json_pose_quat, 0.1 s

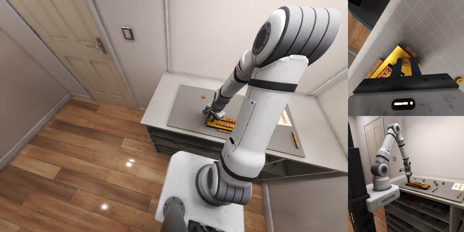R 443 33 903, 0 0 -100, 67 74 0, 23. Base. Camera -9 168 1574, 52 14 -84, 26 -97 0
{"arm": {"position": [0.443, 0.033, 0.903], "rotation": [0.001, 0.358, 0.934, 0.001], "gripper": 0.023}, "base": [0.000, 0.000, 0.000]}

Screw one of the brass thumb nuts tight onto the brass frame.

{"arm": {"rotation": [0.001, 0.573, 0.820, 0.001], "gripper": 0.000}}
